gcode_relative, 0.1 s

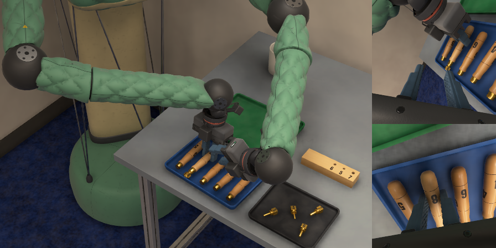R 727 139 26, 7 -12 -99, 85 53 0, 20. L 854 122 152, -79 -36 -49, 30 47 -83, 36. Camera 1897 -252 1279, -71 20 -68, 28 96 -2

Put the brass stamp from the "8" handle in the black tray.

T1 G91 G1 X-0.2 Y0.8 Z15.7 A0.0 B0.0 C2.5 S0.0
T2 G91 G1 X-3.3 Y1.9 Z0.1 A0.0 B0.1 C0.5 S36.0
